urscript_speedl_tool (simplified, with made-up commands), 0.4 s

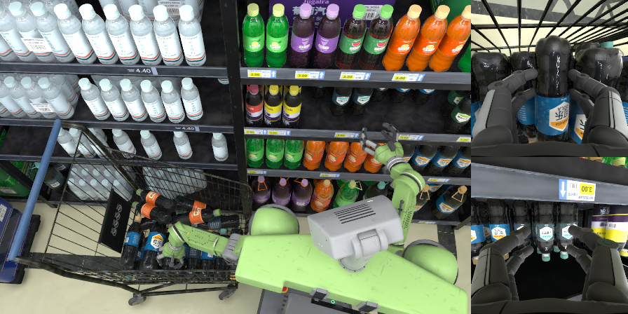R 434 1285 766, -21 26 94, -97 1 -22, 59, tips 19 -38 146, 18 38 146, -18 37 146, -18 -37 147. L -393 1832 440, -31 92 -24, -95 -29 14, 47, tips 19 36 146, 18 -26 146, -18 -30 146, -18 41 146. Base. Camera 2432, -5 88 47, 100 5 0

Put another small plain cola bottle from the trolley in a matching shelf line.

right: speedl(in_tool([0.000, 0.003, 0.003, 0.00, 0.00, 0.00]), a=5)
right: rq_move(135)
right: set_thumb([0.000, 0.000, 0.000])
right: set_index([0.000, 0.000, 0.000])
right: set_middle([0.000, 0.000, 0.000])
right: set_ring([0.000, 0.000, 0.000])
left: speedl(in_tool([0.011, 0.014, -0.079, 0.00, 0.00, 0.00]), a=5)
left: rq_move(190)
left: set_thumb([0.000, 0.000, 0.000])
left: set_index([0.000, 0.000, 0.000])
left: set_middle([0.000, 0.000, 0.000])
left: set_ring([0.000, 0.000, 0.000])
set_base([0.000, 0.000, 0.000])
